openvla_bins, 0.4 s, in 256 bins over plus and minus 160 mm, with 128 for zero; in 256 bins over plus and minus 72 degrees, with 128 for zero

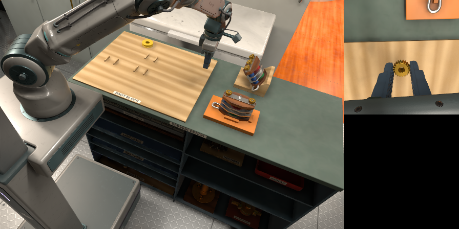R 141 -208 1011, -7 65 75, -34 69 -63, 24. Base. Camera 1585, 7 -65 -76

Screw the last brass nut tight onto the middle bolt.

178 165 85 128 128 129 2 128 128 128
